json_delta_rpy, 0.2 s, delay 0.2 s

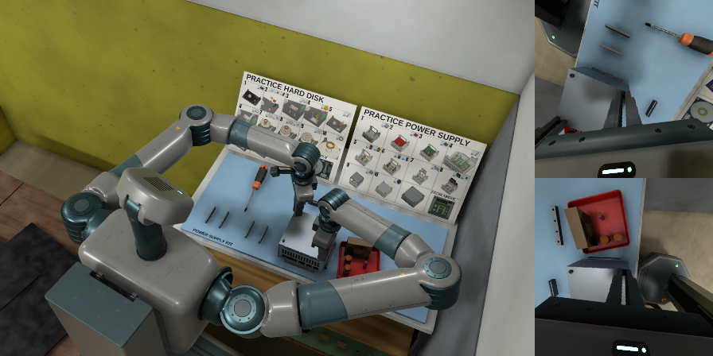R 455 -277 109, 0 0 -100, -100 -3 0, 8. L 558 -133 109, -1 0 -100, 78 63 0, 8. Base. Camera -365 -507 1496, 55 29 -78, 51 -86 4

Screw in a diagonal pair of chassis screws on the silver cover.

{"right": {"position": {"x": 0.3, "y": -0.4, "z": -0.1}, "rotation": {"roll": 0.0, "pitch": 0.0, "yaw": 3.0}, "grip": 0.00}, "left": {"rotation": {"roll": 0.0, "pitch": 0.0, "yaw": 3.0}, "grip": 0.00}}
